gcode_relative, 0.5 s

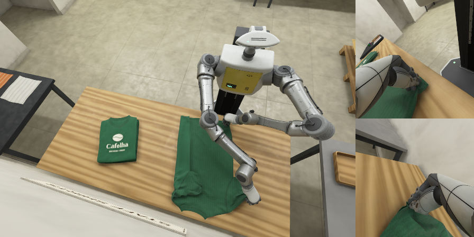R 776 203 44, 5 5 -100, 72 69 7, 0, tips 17 42 134, 26 53 135, 4 52 135, -11 51 132. L 314 0 30, 0 0 -100, 30 95 0, 0, tips 19 -55 133, 27 -59 137, 6 -44 130, -11 -52 132. Base. Camera 939 -128 1220, -42 -18 -89, -28 96 -6

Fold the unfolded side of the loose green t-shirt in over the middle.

T1 G91 G1 X1.2 Y-6.4 Z19.2
T2 G91 G1 X1.2 Y-4.3 Z9.0
T2 M100 (thumb) -2.9 23.1 11.9
T2 M100 (index) 2.8 -11.7 5.5
T2 M100 (middle) 0.5 -5.7 3.7
T2 M100 (ring) 0.0 -2.1 0.0
